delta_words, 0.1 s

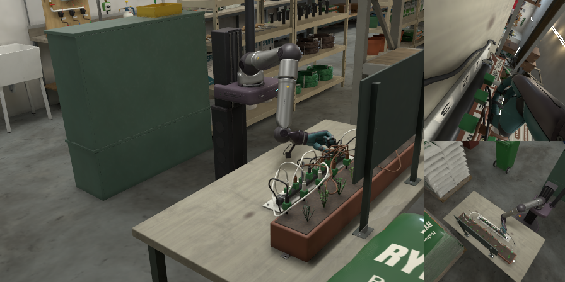R 480 768 1687, 69 29 -66, 69 -3 72, 0, tips 15 36 107, 19 57 109, 7 46 62, -10 43 56, -22 42 51. Base. Camera 845, -2 38 93, 100 6 0

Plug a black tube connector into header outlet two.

R left 3 down 4 away 2 close 1t503510495i501490494m500500501r500500500l500500500 B500500500
